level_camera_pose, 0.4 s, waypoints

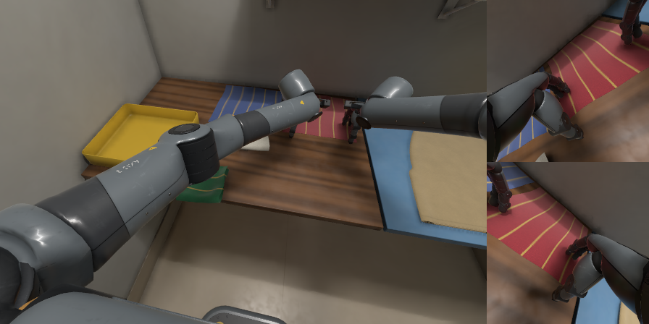R 368 515 567, -2 100 -6, 20 7 98, 80, tips 17 -2 124, 28 94 125, 6 95 125, -13 40 67. L 175 521 600, 0 100 -9, -19 -9 -98, 80, tips 17 1 124, 28 -95 124, 6 -95 125, -13 -40 66. Base. Head 11 50. Camera 547, 0 77 64, 100 0 0
R592629392498600494520507598080t500500500i500500500m500500500r500500500 L544630400500600491481491402080t500500500i500500500m500500500r500500500 B500500500 E500500

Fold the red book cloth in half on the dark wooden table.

R592629392499600494520506598080m500501500 L544632400501600491480491402080i500500501r500501500
